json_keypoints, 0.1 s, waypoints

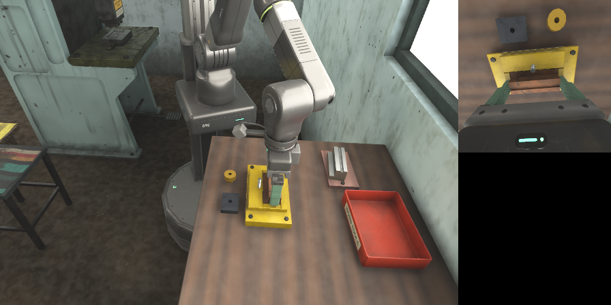R 602 -10 48, 0 0 -100, -93 38 0, 98. Camera 1046 -267 568, -73 24 -65, 31 95 0
{"arm": {"points": [602.7, -10.3, 168.2, 657.0, -32.5, 47.9, 547.5, 12.4, 48.4]}}

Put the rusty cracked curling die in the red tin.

{"arm": {"points": [602.3, -10.9, 176.2, 652.1, -30.6, 55.9, 551.9, 10.3, 56.4]}}
